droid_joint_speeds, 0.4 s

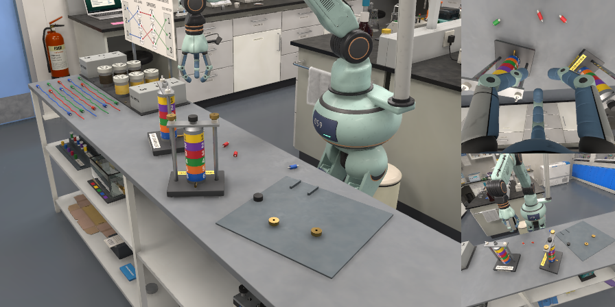R joints 12 29 80 1 66 -75, 549 -115 286, 1 -1 -100, 45 89 -1, 37, tips 0 -27 147, 23 13 146, -23 13 147. Torso joints 306. Base. Camera 1161 1389 783, -40 -81 -44, -89 45 -2

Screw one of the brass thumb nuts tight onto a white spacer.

[-0.38, -0.12, 0.49, -0.02, -0.38, 0.33, 0.72, 0.000, 0.000, 0.000, 0.000, 0.000, 0.000, 0.000, 0.000, 0.000, 0.000, 0.000, 0.000, 0.000]
